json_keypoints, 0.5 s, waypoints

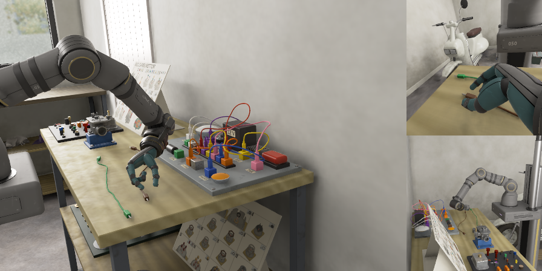R 409 -124 33, -2 -81 -58, -100 3 0, 12, tips 12 22 104, 13 57 105, 5 36 62. Base. Camera 137 -942 378, 45 85 -26, 87 -48 -6
{"arm": {"points": [411.7, -26.3, 103.0, 425.2, -124.1, 32.9, 392.8, -123.2, 32.9], "thumb": [12.3, 21.6, 104.3], "index": [13.1, 56.7, 105.2], "middle": [5.5, 36.3, 62.2]}, "base": [0.0, 0.0, 0.000]}

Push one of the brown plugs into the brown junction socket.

{"arm": {"points": [408.5, -22.9, 72.4, 415.3, -125.7, 8.8, 383.0, -122.7, 8.8], "thumb": [12.3, 21.7, 104.3], "index": [13.0, 56.7, 105.2], "middle": [5.4, 36.3, 61.8]}, "base": [-0.1, 0.0, 0.000]}
